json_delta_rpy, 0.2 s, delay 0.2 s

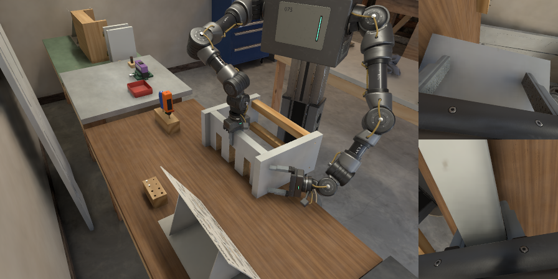R 456 -94 141, 0 -1 -100, 92 -38 0, 35. L 547 132 98, 35 -94 -5, 0 -5 100, 108. Base. Camera 1399 450 937, -65 -48 -59, -59 81 -1

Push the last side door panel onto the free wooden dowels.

{"right": {"grip": 0.00}, "left": {"position": {"x": 0.4, "y": 0.9, "z": -0.3}, "rotation": {"roll": 0.1, "pitch": 0.1, "yaw": -0.3}, "grip": 1.00}}
